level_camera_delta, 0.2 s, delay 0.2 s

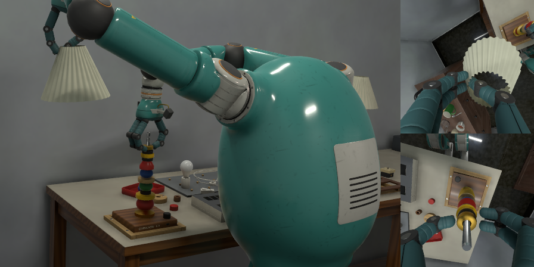R -122 378 1618, -1 100 0, -64 -1 -77, 36, tips 0 -27 130, 12 26 131, -12 26 131. L -336 99 1445, -21 98 -2, 97 22 9, 0, tips 0 9 146, 12 -6 146, -12 -6 147. Base. Camera 601, 1 19 98, 100 -7 0

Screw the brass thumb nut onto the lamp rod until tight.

R500499502501395500499t500500500i500500500m500500500 L500500500t500493497i500506497m500506498 B500500500
